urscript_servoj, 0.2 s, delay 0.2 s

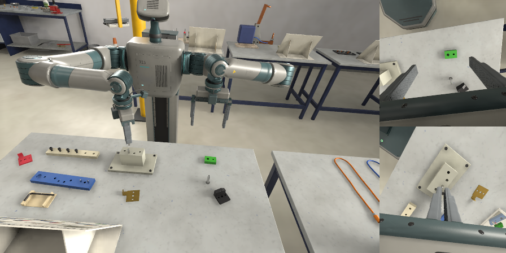R joints 99 22 -90 108 -81 91 -32, 534 -34 156, 0 -1 -100, 88 48 -1, 7. L joints 104 61 -84 129 107 -100 70, 447 300 209, 0 0 -100, 0 100 0, 128. Torso joints 677. Base. Camera 1182 224 724, -81 0 -59, -5 100 6
servoj([1.7356, 0.3788, -1.5782, 1.8812, -1.4101, 1.5813, -0.5646]) # right
rq_move(242) # right
servoj([1.8174, 1.0602, -1.4655, 2.2498, 1.8674, -1.7406, 1.2207]) # left
rq_move(0) # left
set_torso([0.677])
set_base([0.000, 0.000, 0.0000])

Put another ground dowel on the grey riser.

servoj([1.7059, 0.3398, -1.6078, 1.8612, -1.4503, 1.5413, -0.5115]) # right
rq_move(255) # right
servoj([1.8115, 1.0619, -1.4681, 2.2538, 1.8608, -1.7351, 1.2214]) # left
set_torso([0.681])
set_base([0.000, 0.000, 0.0005])
